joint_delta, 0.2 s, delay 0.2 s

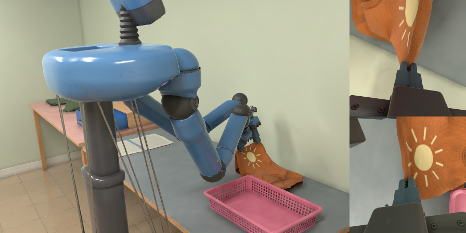R joints -24 27 98 11 -100 21, 584 57 176, 31 35 -89, 18 -94 -31, 4. L joints -9 42 73 9 -95 -160, 714 80 177, 30 -21 -93, -11 96 -25, 4. Torso joints 664. Base. Camera -496 -1107 759, 51 82 -25, 84 -54 -6

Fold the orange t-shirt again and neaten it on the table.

R495502497496501503502 L504498503504499497502 B499514499
